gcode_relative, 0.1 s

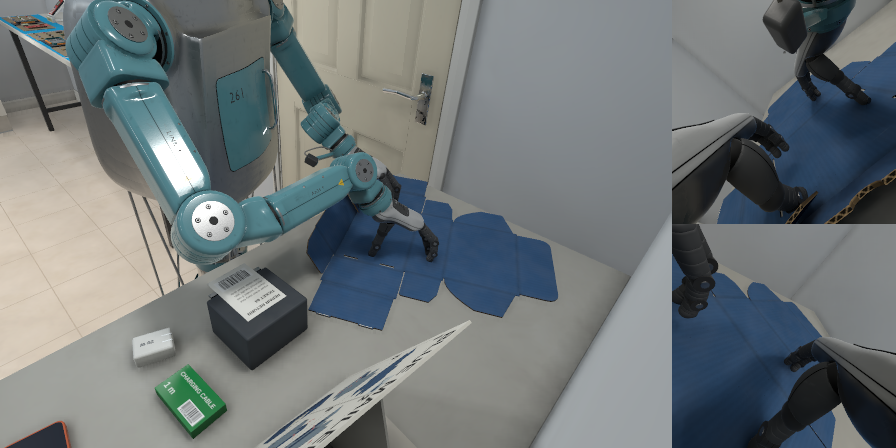R 496 -71 15, 4 1 -100, 97 26 4, 96, tips 14 -13 123, 21 106 124, 4 106 125. L 406 60 39, 21 0 -98, -98 1 -21, 55, tips 15 -13 124, 21 -83 125, 4 -83 125. Base. Camera 549 -751 555, -23 78 -58, 95 30 3

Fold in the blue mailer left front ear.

T1 G91 G1 X0.0 Y0.0 Z0.0 A0.0 B0.0 C0.0 S88.6
T1 M100 (thumb) 1.6 0.5 0.3
T2 G91 G1 X-1.4 Y-0.2 Z-0.3 A0.0 B0.0 C0.0 S57.6
T2 M100 (thumb) 0.4 1.8 0.8
